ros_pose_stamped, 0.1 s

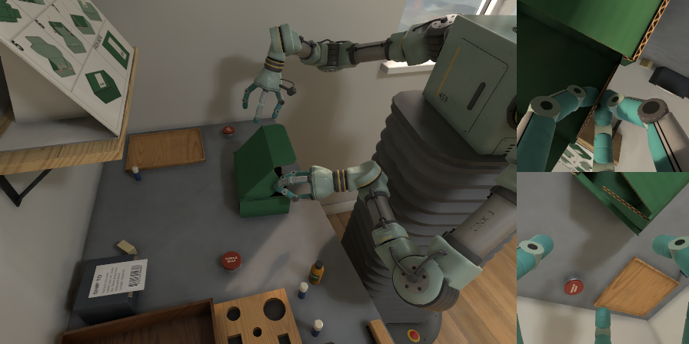R 553 -255 192, 26 15 -95, 91 30 29, 104, tips 0 -60 147, 52 30 147, -52 30 147. L 502 24 121, 95 -16 -28, -15 56 -82, 0, tips 0 4 146, 10 -7 146, -7 -3 146. Base. Camera 589 594 696, -3 -74 -67, -100 3 2
right_pose: {position: {x: 0.5535, y: -0.2552, z: 0.1922}, orientation: {x: 0.575, y: 0.804, z: 0.137, w: 0.064}}
right_gripper: {position: 0.1042}
right_thumb: {thumb_x: 0.0000, thumb_y: -0.0600, thumb_z: 0.1471}
right_index: {index_x: 0.0516, index_y: 0.0298, index_z: 0.1468}
right_middle: {middle_x: -0.0525, middle_y: 0.0304, middle_z: 0.1466}
left_pose: {position: {x: 0.5018, y: 0.0236, z: 0.1207}, orientation: {x: -0.331, y: 0.729, z: -0.334, w: 0.497}}
left_gripper: {position: 0.0000}
left_thumb: {thumb_x: 0.0000, thumb_y: 0.0044, thumb_z: 0.1461}
left_index: {index_x: 0.0096, index_y: -0.0067, index_z: 0.1463}
left_middle: {middle_x: -0.0072, middle_y: -0.0033, middle_z: 0.1462}
base: {forward: 0.0000, left: 0.0000, turn_left: 0.000}

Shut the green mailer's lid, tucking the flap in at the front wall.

right_pose: {position: {x: 0.5696, y: -0.2246, z: 0.2154}, orientation: {x: 0.644, y: 0.764, z: 0.048, w: 0.009}}
right_gripper: {position: 0.1045}
right_thumb: {thumb_x: 0.0000, thumb_y: -0.0602, thumb_z: 0.1470}
right_index: {index_x: 0.0515, index_y: 0.0303, index_z: 0.1467}
right_middle: {middle_x: -0.0527, middle_y: 0.0308, middle_z: 0.1461}
left_pose: {position: {x: 0.5021, y: 0.0237, z: 0.1203}, orientation: {x: -0.331, y: 0.729, z: -0.335, w: 0.497}}
left_gripper: {position: 0.0003}
left_thumb: {thumb_x: 0.0000, thumb_y: -0.0058, thumb_z: 0.1409}
left_index: {index_x: -0.0034, index_y: 0.0038, index_z: 0.1373}
left_middle: {middle_x: 0.0069, middle_y: 0.0042, middle_z: 0.1371}
